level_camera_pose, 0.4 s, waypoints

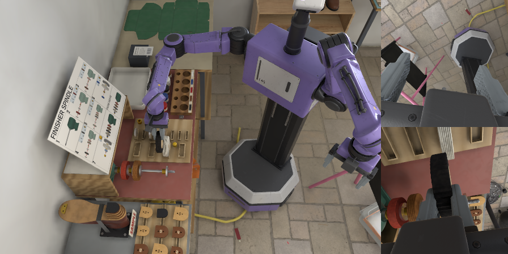R -181 1152 762, -1 99 -17, 100 0 -6, 22. L 420 854 423, 0 100 0, -73 0 69, 94. Camera 1347, -3 82 57, 100 4 0
R455788441499599483600500494022 L605714356500600500427500569094

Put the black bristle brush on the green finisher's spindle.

R477789424499595469600500494009 L605714355500600500427500569094
